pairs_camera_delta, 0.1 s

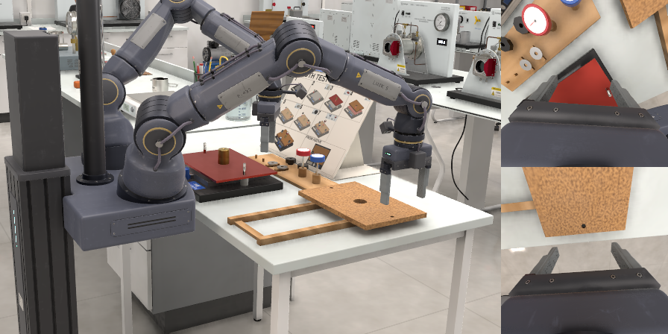R 355 66 1573, -2 96 28, 87 -12 48, 100. L 48 -67 1876, -3 96 28, -19 27 -94, 100. Base. Camera 593, 2 -96 -28

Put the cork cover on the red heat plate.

R: position x=+0 y=+0 z=+0 | L: position x=+29 y=+3 z=-10 rotation rx=-0.3 ry=+9.7 rz=+2.4 | base forward=+0 left=+0 turn_left=+0.0
